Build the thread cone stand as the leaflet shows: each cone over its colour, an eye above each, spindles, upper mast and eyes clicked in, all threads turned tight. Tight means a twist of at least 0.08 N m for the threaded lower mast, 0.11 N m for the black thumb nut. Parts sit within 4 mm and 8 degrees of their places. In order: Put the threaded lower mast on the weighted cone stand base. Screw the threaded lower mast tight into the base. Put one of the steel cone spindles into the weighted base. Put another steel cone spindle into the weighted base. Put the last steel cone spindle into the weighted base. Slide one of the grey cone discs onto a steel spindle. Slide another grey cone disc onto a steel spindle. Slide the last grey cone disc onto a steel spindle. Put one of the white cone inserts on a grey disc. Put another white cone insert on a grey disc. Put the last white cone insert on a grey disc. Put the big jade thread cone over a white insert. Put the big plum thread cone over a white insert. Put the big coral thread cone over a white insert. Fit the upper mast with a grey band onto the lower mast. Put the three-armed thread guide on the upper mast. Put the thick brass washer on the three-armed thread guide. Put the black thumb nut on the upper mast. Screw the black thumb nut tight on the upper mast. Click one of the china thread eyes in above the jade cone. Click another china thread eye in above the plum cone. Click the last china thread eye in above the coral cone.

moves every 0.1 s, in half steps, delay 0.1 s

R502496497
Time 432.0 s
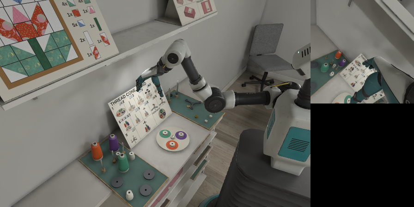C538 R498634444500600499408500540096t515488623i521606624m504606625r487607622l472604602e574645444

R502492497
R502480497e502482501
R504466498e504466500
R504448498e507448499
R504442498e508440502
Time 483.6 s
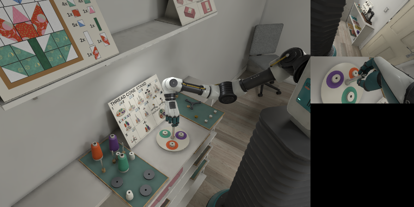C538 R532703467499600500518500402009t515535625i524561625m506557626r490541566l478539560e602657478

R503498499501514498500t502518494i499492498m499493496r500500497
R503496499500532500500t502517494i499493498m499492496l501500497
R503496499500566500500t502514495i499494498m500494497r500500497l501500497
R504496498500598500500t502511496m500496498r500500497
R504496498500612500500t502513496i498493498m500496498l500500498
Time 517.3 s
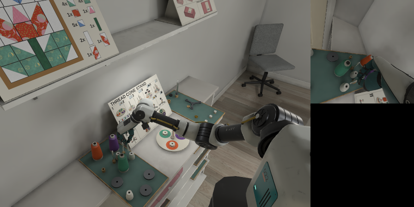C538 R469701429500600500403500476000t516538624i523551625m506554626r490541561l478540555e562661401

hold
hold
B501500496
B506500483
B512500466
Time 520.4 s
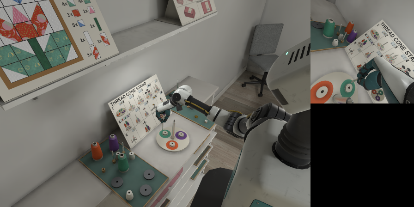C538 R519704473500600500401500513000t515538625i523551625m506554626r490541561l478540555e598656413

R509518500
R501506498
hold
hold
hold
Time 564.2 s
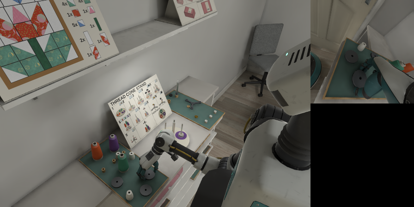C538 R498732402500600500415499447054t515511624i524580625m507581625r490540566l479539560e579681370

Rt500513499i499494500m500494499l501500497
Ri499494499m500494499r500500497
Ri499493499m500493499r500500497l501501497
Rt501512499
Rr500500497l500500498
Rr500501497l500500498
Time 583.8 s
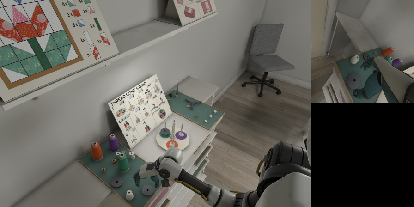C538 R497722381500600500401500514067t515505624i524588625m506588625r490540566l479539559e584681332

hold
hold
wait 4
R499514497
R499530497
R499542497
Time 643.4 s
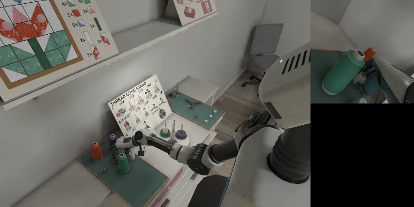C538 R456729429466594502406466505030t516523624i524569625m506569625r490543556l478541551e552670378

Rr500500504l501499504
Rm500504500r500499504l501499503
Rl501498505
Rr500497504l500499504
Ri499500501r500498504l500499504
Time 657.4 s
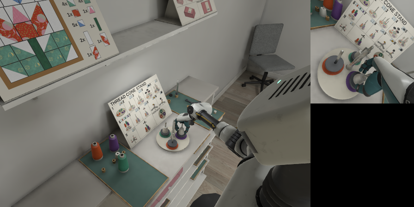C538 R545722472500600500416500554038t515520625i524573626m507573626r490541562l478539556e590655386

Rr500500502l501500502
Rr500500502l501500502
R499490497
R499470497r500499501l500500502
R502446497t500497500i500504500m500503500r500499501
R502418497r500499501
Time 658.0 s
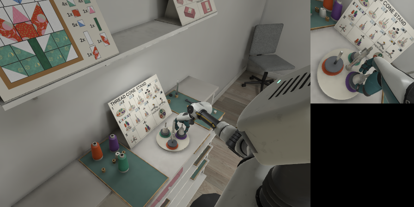C538 R545718472500600500416500554037t515521625i523573626m507573626r490541565l479539559e593654386

R500398496
R492384493500498500500
R482384487499496502500
R453414473500494504500
R423450461501490505500
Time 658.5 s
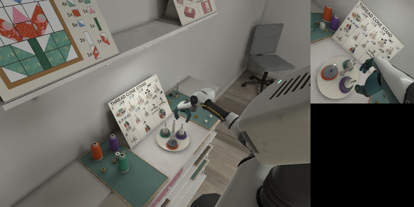C538 R543694471500600501415500553043t515518625i523577626m507576626r490540566l478539559e603646389

R400488450501488505500
R393512449501488505500
R393526449501488505500
R395526450503488506500
R394526447503488506500
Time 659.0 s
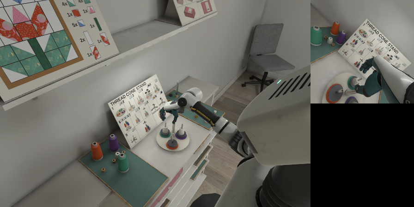C538 R519694459495600502411495544043t515518625i523577626m507576626r490540566l478539560e586658383

R397526446501490505500
R395528445501488505500
R396526448504488505500
R396526448504488505500
R396526448503490506500
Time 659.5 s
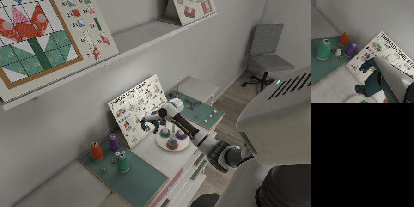C538 R493702447490599503407490535043t515518625i523577626m507576626r490540566l478539560e565666374

R396526448503490506500
R399526447503488506500
R401526448502488504500
R406526451502490504500
R420528459502492504500
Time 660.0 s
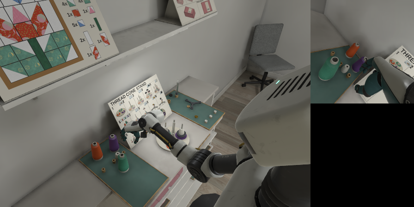C538 R467709435486599503405485526043t515518625i523577626m507576626r490540566l478539560e545665366

R438532467501492505500
R464534479
R485534489
R498522496
hold
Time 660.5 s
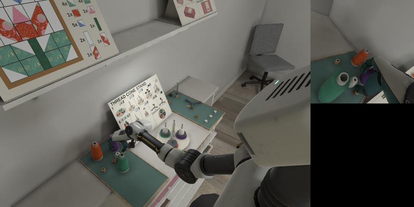C538 R456718429483599503404483522043t515518625i523577626m507576626r490540566l478539560e538662364

hold
hold
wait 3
R498512496503500499500
R494530494
R494540494
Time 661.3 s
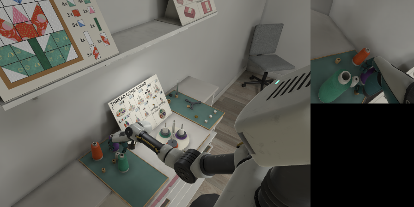C538 R456720429483598504404483521043t515518625i523577626m507576626r490540566l478539560e537661364

R495538497
R498530496
R500522496
R502510497
R501500498
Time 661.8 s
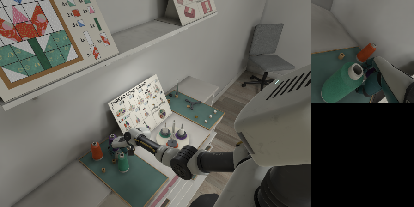C538 R455729429483598504404483522043t515518625i523577626m507576626r490540566l478539560e534658366

hold
Rt500507500i500494500m500494500
hold
Rt500507500i500494500m500494500
Rt500506500i500494500m500494500
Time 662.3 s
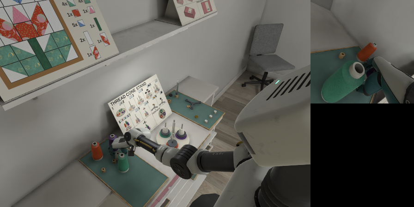C538 R455729429483598504404483521033t515524625i523571626m507571626r490540566l478539560e534658366

Rt500505500i500494500m500494500
Rt500503500i500494500m500497500
Rt500503499i500498499m499498499
Rt500508498i500497499m499497498r500500499l500500499
Rt501512497i499497499m499495498r500500497l501500497
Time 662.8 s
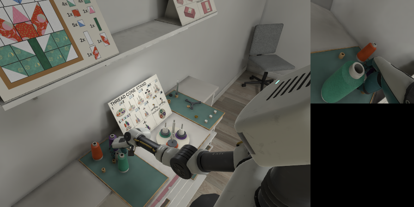C538 R455729429483598504404483521026t515526625i524566626m506567626r490540566l478539559e534658366

Rt501511497i499496499
Rr500500497l501501497
Ri500495499r500500497l501501498
Rl500500498
Rr500500497l500500498
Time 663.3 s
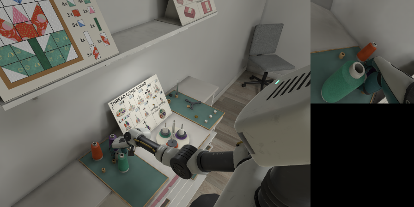C538 R455729429483598504404483521024t515528624i524566626m506567625r490540561l479540555e534658366

R501484498
R503460499r500501497l500501498
R511444501500508500500
R523442504498522499500
R535454504496534500500r500501499l500501498
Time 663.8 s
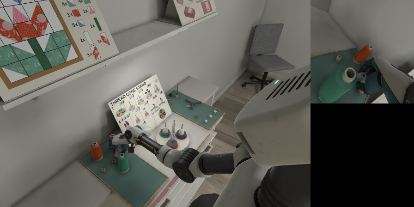C538 R457721430484599505405483527024t515527624i524566626m506567625r490541557l478541552e539663363

R542460508496540500500
R545470510496542500500
R548474513497544498500r499501499
R549480512497542498500
R549480512497542498500
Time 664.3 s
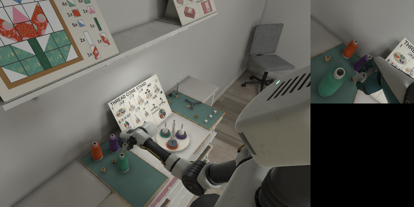C538 R468714433486599507421485559024t515527624i524566626m506567625r490542556l478542551e546671356

R550482513497542498500
R548482513497542498500
R550482513497542498500
R549482512497542498500
R550480513497542498500
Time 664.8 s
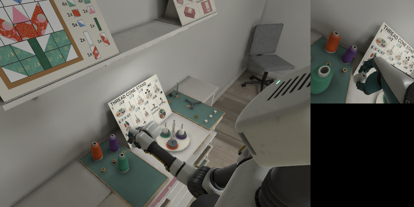C538 R481710437490599507447488584024t515527624i524566626m506567625r490542556l478542551e551674353

R550482513497542498500
R550482513497542498500
R549482514497542498500
R549480514497542498500
R550480513497542498500
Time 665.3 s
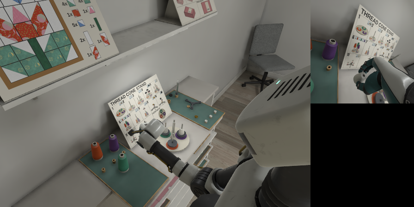C538 R493707441493600507480492598024t515527624i524566626m506567625r490542556l478542551e553674353

R549480512496542500500t500509498i498494498m501495498r500501500
R549482512496542500500
R549482514497542498500
R549482514497542498500t501510498i500496499m500496499
R549480514497542498500
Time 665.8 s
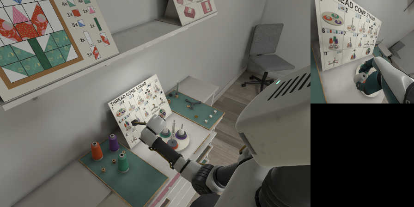C538 R506703444496600506516495599024t514527625i523566625m507567625r490543556l478542551e554673357

R550480513497542498500
R552480514497542498500
R550482513495540497500
R550482513495542497500
R549482512497542498500
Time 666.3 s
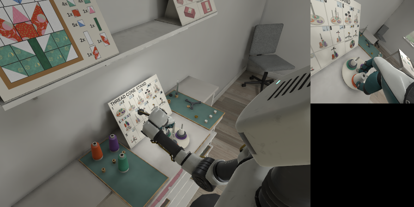C538 R518699448499600503549498587024t514527625i524566625m507567625r490543556l478542551e555670363

R549484514497542498500
R552488514496542500500
R546498512496536500500
R534512508498522499500
R520516502499510497500
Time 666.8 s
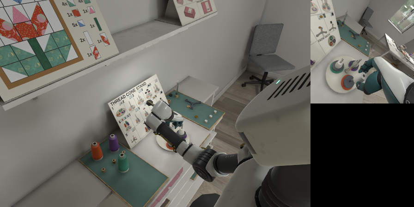C538 R529699452500600500573500568024t514527625i524566625m507567625r490543556l478542551e557667370

R508510498
hold
R499496497
Rt502510498
hold
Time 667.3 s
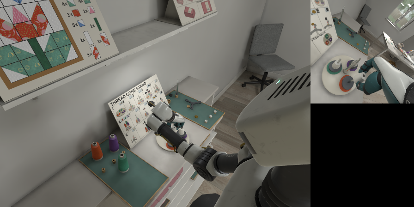C538 R530700452501600500574500567024t515527625i524566625m507567625r490543556l478542551e557667370

hold
hold
hold
R499498495510500487500
R497500494516500477500
R495500493514500480500
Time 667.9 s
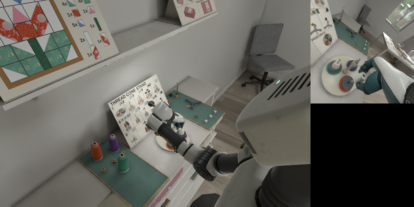C538 R531701452505600503574494567024t515527625i524566625m507567625r490543556l478542551e555668368

hold
hold
hold
hold
hold
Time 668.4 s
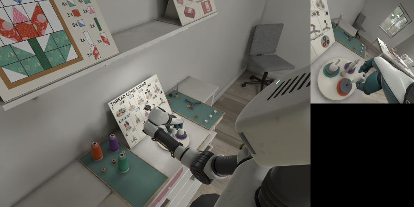C538 R530701452512599507574486566024t515527625i524566625m507567625r490543556l478542551e554668367

hold
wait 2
R502504497
R502510497
R502514497
R499510497
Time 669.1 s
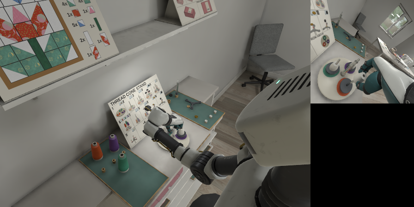C538 R531703452512599507574486566024t515527625i524566625m507567625r490543556l478542551e554668366

R499508497
R499506497
R502506497
R502506497
hold
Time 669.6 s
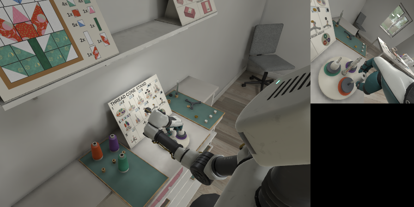C538 R530705451512599507574486566024t516527625i524566625m507567625r490543556l478542551e554668366

hold
hold
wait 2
R502498497
hold
hold
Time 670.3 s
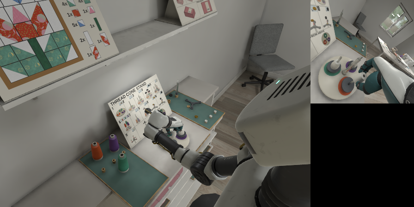C538 R531706451511599507574487566024t516527625i524566625m507567625r490543556l478542551e554668366

hold
R501510498
R501526498
R502544497
R502552497
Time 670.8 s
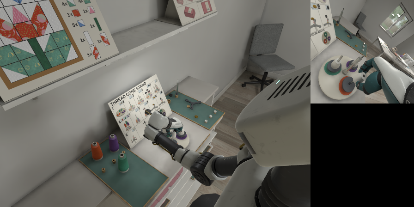C538 R530710452512599507574487566024t516527625i524566625m507567625r490543556l478542551e554669365

R502552497
R502544497
R502532497
R502522497
R502512497t499510497i499495499
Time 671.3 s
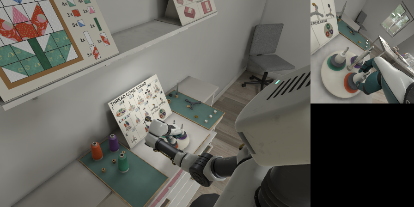C538 R531721452512599507574487566024t516527625i524566625m507567625r490543556l478542551e552668365

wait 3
Rt499505499i499498499m500498499
Rt500500501i500501500m500500501
Rt500498500i500502500m500502500
Rt500496500i500504500m500504500
Rt499495499i500506500m500506499r500499502l500499501
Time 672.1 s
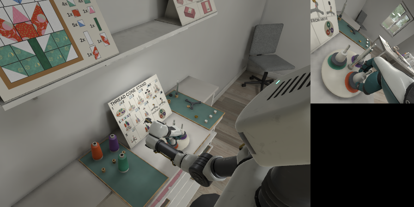C538 R531722451512599507574487566029t516524625i524568625m507568625r490543556l478542551e553669365

Rr500500504l501497503
Ri500502500r500499504l501498505
Rt499500500
Rr500497504l500500502
Rr500498504l500500502
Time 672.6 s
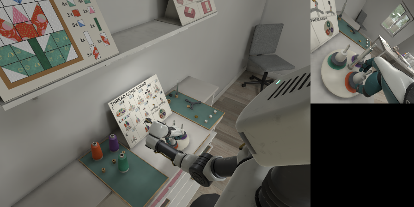C538 R531722451512599507574486566037t515521624i524573625m507573625r490541561l479539556e552668365

R501484498r500499505
R501464498r500500502l501500502
R501440498t500489500i500512500m499511500r500500502
R499418497l500500502
R490414485i500509500l500500502
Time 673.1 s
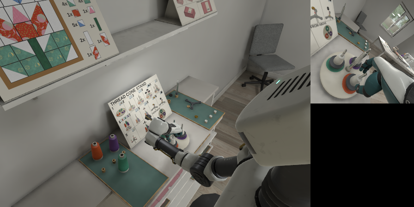C538 R531713451512599507574486566053t515513624i524582625m506582625r490540566l479539558e554669365

R472426464t500496500m500503500
R449450444499494502500
R428472436496484502500
R416488441495478504500
R413494451494478506500
